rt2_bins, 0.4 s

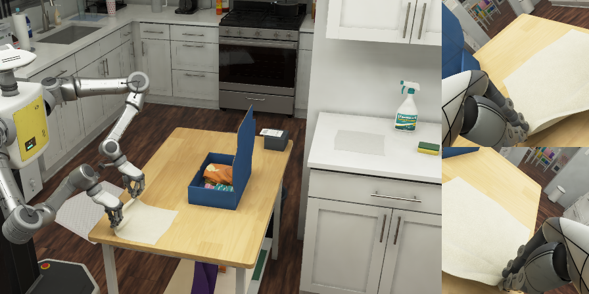R 506 -129 52, 1 0 -100, 99 -11 1, 0, tips 17 41 136, 25 52 135, 7 53 136, -11 51 132. L 515 69 61, 0 0 -100, -99 11 0, 0, tips 17 -43 135, 25 -50 134, 6 -53 136, -11 -51 132. Base. Camera 1273 -1701 1245, -18 87 -45, 98 21 0

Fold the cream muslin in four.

0 149 126 139 127 119 127 254 128 128 128 128 128 128 128 128 128 128 128 128 153 125 141 127 119 128 255 128 128 128 128 128 128 128 128 128 128 128 128 128 128 128
